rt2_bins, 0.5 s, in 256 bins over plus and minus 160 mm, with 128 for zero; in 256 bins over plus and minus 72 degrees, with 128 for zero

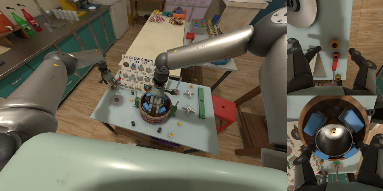R 479 -24 178, -2 0 -100, -99 12 2, 120, tips 0 -69 145, 23 98 133, 0 68 147, -23 100 131. L 652 393 63, -2 -4 -100, 26 96 -4, 75, tips 0 47 145, 23 -96 134, 0 -46 147, -23 -102 129. Base. Camera 127 12 736, 55 8 -83, 14 -99 0

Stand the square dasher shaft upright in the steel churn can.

0 158 111 164 128 128 128 80 128 137 128 128 128 128 128 114 128 128 128 128 128 128 128 128 128 128 101 128 128 128 128 128 128 128 128 128 128 128 128 128 128 128
